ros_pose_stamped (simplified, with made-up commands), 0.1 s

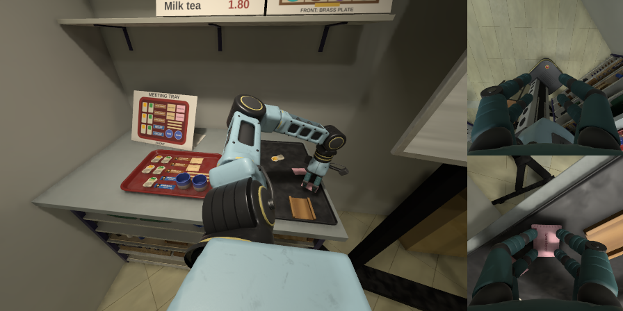R -207 -575 830, 0 0 -100, 52 85 0, 26, tips 19 -19 131, 19 24 131, -19 22 131, -19 -20 131. L 264 288 1070, 0 1 -100, 71 -70 0, 40, tips 19 28 131, 19 -28 131, -19 -28 131, -19 28 131. Base. Head -83 37. Camera 60 -88 1316, 10 -79 -60, -99 -12 0
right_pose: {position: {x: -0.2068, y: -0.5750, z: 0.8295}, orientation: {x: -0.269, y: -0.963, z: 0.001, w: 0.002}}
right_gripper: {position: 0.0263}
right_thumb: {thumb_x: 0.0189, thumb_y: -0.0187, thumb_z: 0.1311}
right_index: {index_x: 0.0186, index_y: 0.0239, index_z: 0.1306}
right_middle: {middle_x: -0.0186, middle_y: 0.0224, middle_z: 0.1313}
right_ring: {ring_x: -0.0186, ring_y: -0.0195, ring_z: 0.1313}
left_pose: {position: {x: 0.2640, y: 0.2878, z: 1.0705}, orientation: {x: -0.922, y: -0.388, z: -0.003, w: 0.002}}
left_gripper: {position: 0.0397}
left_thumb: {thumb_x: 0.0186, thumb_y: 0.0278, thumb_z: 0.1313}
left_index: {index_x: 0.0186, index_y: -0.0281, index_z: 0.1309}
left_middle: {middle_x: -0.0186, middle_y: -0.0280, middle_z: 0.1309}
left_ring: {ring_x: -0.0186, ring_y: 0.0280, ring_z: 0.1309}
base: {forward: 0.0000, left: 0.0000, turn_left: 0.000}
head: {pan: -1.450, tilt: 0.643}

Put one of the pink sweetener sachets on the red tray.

right_pose: {position: {x: -0.2060, y: -0.5745, z: 0.8550}, orientation: {x: -0.269, y: -0.963, z: 0.001, w: 0.001}}
right_gripper: {position: 0.0114}
right_thumb: {thumb_x: 0.0189, thumb_y: -0.0141, thumb_z: 0.1297}
right_index: {index_x: 0.0186, index_y: 0.0185, index_z: 0.1293}
right_middle: {middle_x: -0.0186, middle_y: 0.0153, middle_z: 0.1294}
right_ring: {ring_x: -0.0186, ring_y: -0.0130, ring_z: 0.1295}
left_pose: {position: {x: 0.2641, y: 0.2882, z: 1.0704}, orientation: {x: -0.922, y: -0.388, z: -0.002, w: 0.002}}
left_gripper: {position: 0.0398}
left_thumb: {thumb_x: 0.0186, thumb_y: 0.0280, thumb_z: 0.1313}
left_index: {index_x: 0.0186, index_y: -0.0283, index_z: 0.1315}
left_middle: {middle_x: -0.0186, middle_y: -0.0282, middle_z: 0.1315}
left_ring: {ring_x: -0.0186, ring_y: 0.0282, ring_z: 0.1315}
base: {forward: 0.0000, left: -0.0001, turn_left: 0.000}
